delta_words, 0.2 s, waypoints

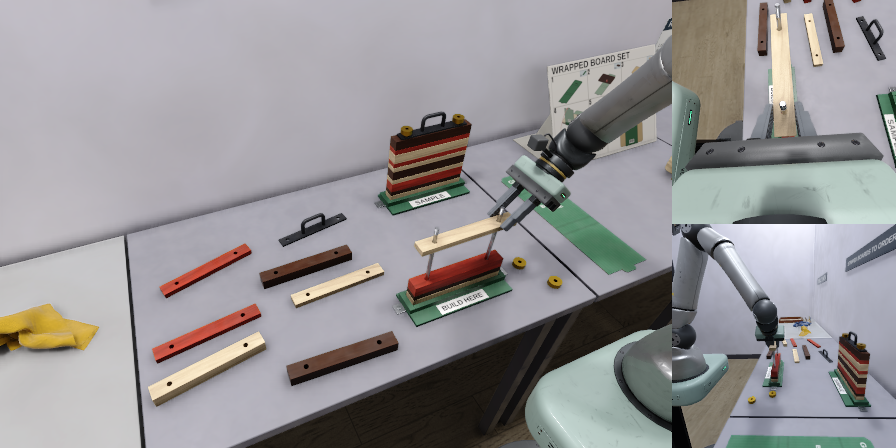R 327 587 653, -64 72 -27, -39 0 92, 29. Camera 777, 0 68 74, 100 1 0

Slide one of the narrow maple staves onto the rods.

R down 30 tipaway 0 close 29
